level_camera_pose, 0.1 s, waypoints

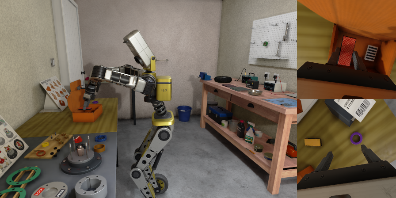R -528 389 1828, -27 96 10, 34 -1 94, 88. L -476 413 1394, -34 94 1, 5 0 100, 41. Base. Camera 514, 0 24 97, 100 1 0
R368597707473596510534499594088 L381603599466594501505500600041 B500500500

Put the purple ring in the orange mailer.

R366602718470594513538500593088 L381603599466594502504499600024
